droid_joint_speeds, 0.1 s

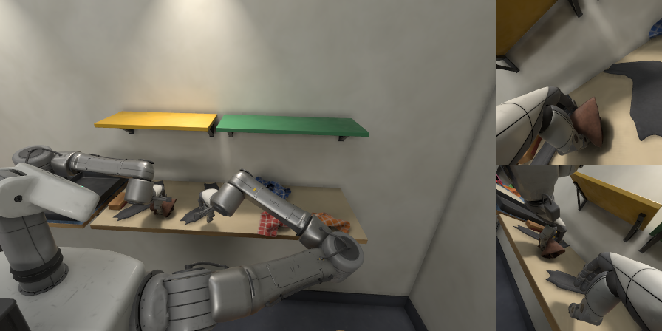R joints 45 72 -22 132 -117 64 -142, 524 -174 63, 30 16 -94, 82 46 34, 31, tips 15 27 134, 24 74 135, 6 75 135, -11 75 131. L joints 96 41 -76 114 -130 96 -79, 593 24 32, 26 4 -96, -95 -15 -27, 18, tips 16 -33 135, 25 -67 136, 6 -65 136, -12 -60 131. Torso joints 502. Base. Camera -238 -360 622, 91 4 -42, 5 -100 2

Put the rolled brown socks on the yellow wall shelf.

[0.00, 0.00, 0.00, 0.00, 0.00, 0.00, 0.00, 0.70, 0.000, 0.000, 0.000, 0.000, 0.000, 0.000, 0.000, 0.000, 0.000, 0.000, 0.000, 0.000, 0.16, 0.06, 0.11, 0.03, 0.21, 0.08, -0.06, 0.98, 0.000, 0.000, 0.000, 0.000, 0.000, 0.000, 0.000, 0.000, 0.000, 0.000, 0.000, 0.000, 0.000, 0.000, 0.000, 0.00]
